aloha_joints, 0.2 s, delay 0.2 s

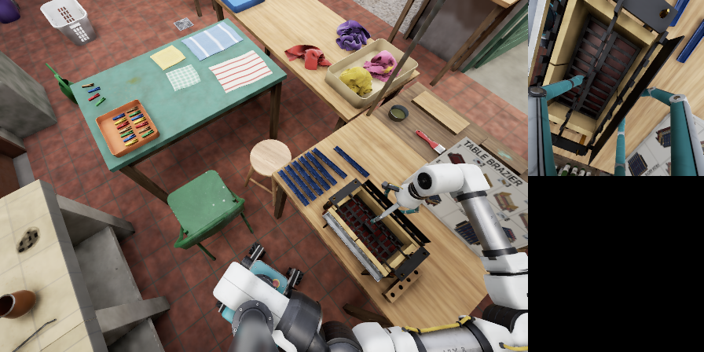R joints 108 54 -98 94 -83 94 -118, 544 -254 140, -1 -3 -100, 93 -38 1, 90, tips 0 -73 198, 29 30 198, -27 30 199. Torso joints 292. Base. Camera 102 22 974, 34 22 -91, 53 -85 -1
[1.891, 0.940, -1.706, 1.648, -1.455, 1.643, -2.056, 0.52, 0.000, -0.073, 0.198, 0.029, 0.030, 0.198, -0.027, 0.030, 0.199, 0.292, 0.000, 0.000, 0.000]

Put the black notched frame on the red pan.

[1.891, 0.936, -1.707, 1.641, -1.453, 1.649, -2.058, 0.55, 0.000, -0.076, 0.199, 0.032, 0.031, 0.199, -0.031, 0.031, 0.199, 0.292, 0.000, 0.000, 0.000]
